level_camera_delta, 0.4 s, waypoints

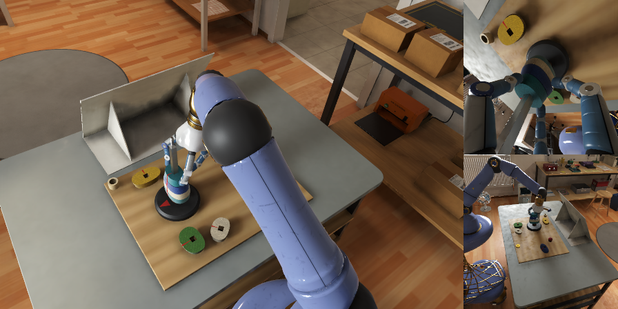R -85 721 585, -27 94 -20, 88 16 -44, 60, tips 0 -42 146, 25 14 144, -37 22 147. Base. Camera 861, 5 74 67, 100 -6 0

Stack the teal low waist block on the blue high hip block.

R500506500500500500485t500509499i500500500m510488497 B500500500
